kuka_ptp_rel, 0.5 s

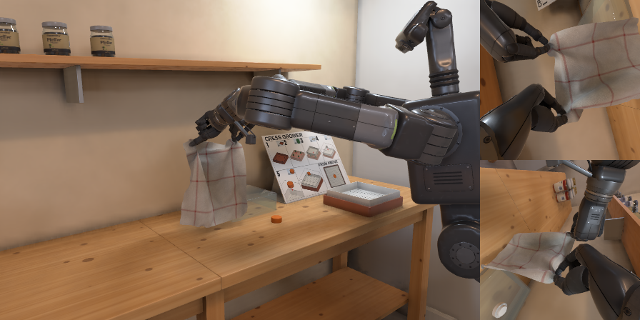R joints 110 12 -86 73 72 -55 -17, 663 60 998, 58 -16 -80, 28 96 0, 0, tips 15 40 123, 17 54 124, 6 45 63, -10 43 56, -22 42 51. L joints 119 44 -106 92 54 -37 -12, 709 219 1000, 75 39 -54, -46 89 0, 0, tips 16 -39 125, 18 -52 126, 7 -45 64, -10 -43 57, -22 -42 52. Torso joints 183. Base. Camera -83 1072 1156, 58 -80 -18, -81 -58 -2

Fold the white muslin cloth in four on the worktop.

R: PTP_REL {A1 -1.30, A2 0.41, A3 -1.84, A4 11.60, A5 -8.73, A6 -2.56, A7 13.43}
L: PTP_REL {A1 -1.68, A2 9.01, A3 0.66, A4 11.88, A5 -6.26, A6 -1.99, A7 3.59}
L: SET_thumb({thumb_x -0.8, thumb_y 4.9, thumb_z 1.9})
L: SET_index({index_x -0.9, index_y -5.0, index_z 2.3})
L: SET_middle({middle_x 0.0, middle_y 1.0, middle_z 2.1})
L: SET_ring({ring_x -0.1, ring_y 0.1, ring_z 0.3})
L: SET_little({little_x 0.7, little_y 1.0, little_z 1.1})
